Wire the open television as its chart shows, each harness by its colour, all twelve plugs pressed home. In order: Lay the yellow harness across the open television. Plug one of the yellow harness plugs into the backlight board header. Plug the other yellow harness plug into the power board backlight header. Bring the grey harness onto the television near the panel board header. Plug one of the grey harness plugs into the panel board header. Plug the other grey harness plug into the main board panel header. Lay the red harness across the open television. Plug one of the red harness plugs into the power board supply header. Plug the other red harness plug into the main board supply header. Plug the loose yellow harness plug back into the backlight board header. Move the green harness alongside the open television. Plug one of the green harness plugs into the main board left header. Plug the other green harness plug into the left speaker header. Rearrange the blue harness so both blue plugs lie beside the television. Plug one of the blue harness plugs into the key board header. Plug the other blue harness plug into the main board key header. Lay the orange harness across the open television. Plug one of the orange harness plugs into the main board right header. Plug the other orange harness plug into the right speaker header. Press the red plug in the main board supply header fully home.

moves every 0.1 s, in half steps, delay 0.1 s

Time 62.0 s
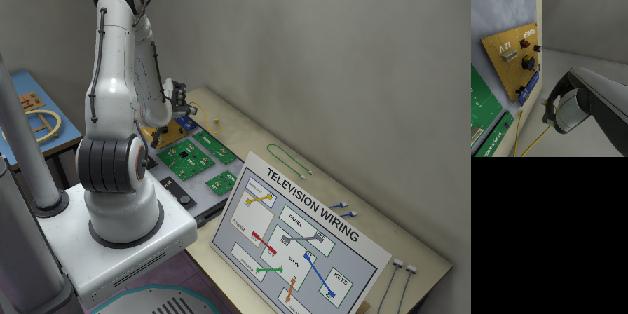C543 R462719553567550554437500578000t524557654i527573656m509564589r485562579l468560572e440583464

hold
hold
R500508500507496495500
R500518500511490489500
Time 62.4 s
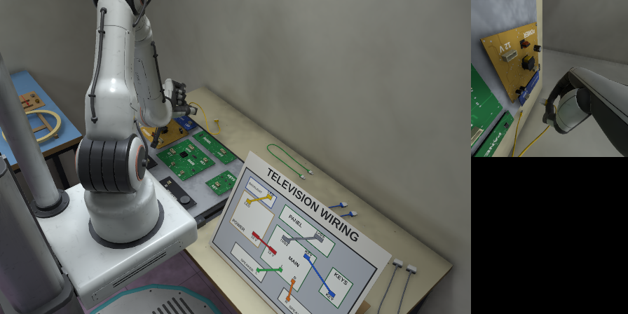C543 R462719553567550554437500578000t524557654i527573656m509564589r485562579l468560572e440583464

R500526500512488487500t502511495
R502524500511490489500t502510495
R500522500509494493500
R500518498
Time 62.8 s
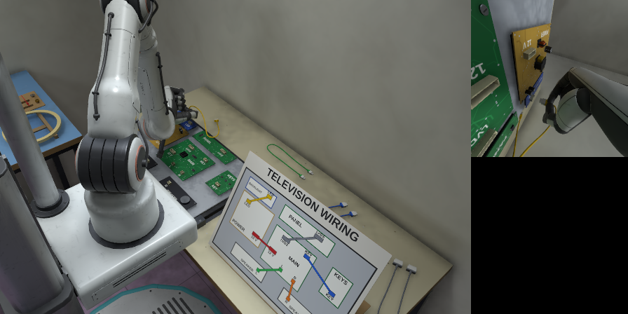C543 R462724554567539563432499573000t524557654i527573656m509564589r485562579l468560572e442593473

R500510496
R500502498
hold
hold
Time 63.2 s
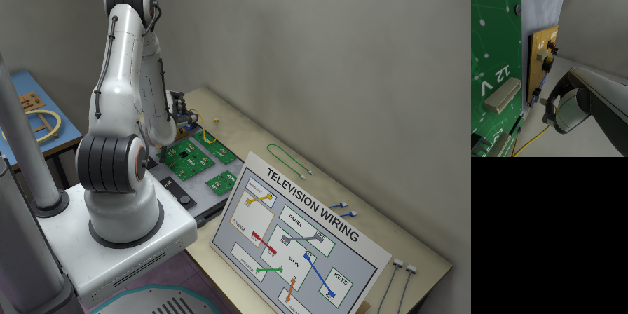C543 R462726554567538564431498572000t524557654i527573656m509564589r485562579l468560572e442595474

hold
hold
hold
hold
